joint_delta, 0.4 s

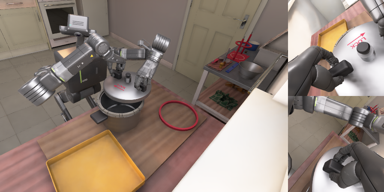R joints 122 25 -67 97 126 -82 -13, 361 16 240, 0 0 -100, -12 99 0, 20, tips 14 31 124, 22 65 125, 5 66 125, -10 43 56, -22 42 51. L joints 116 22 -64 68 111 -91 -24, 532 49 240, 0 -1 -100, -18 98 -1, 20, tips 16 -30 124, 23 -65 125, 11 -65 125, -10 -42 56, -22 -42 51. Torso joints 186. Base. Camera 957 -430 720, -49 58 -65, 71 70 9

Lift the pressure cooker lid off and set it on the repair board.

R525354492446478545538485t510539481i498477491m500477488r500499500l501499501 L480671542637530456535485t504460479i497522492m495524489r500500500l500500500 B500500500
